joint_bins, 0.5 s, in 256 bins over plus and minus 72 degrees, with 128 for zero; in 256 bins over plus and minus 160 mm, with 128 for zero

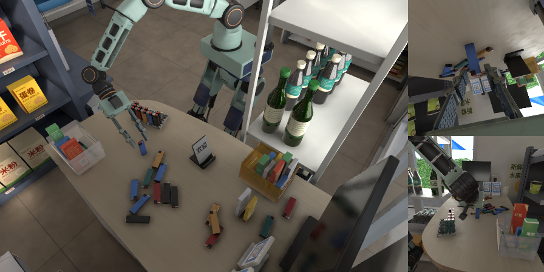R joints 16 61 13 73 47 67 54, 629 142 80, -1 82 -57, -100 0 1, 40. Torso joints 384. Base. Camera 874 769 866, -43 -47 -77, -74 67 0

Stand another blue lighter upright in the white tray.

74 109 89 127 80 115 188 75 128 128 128 128
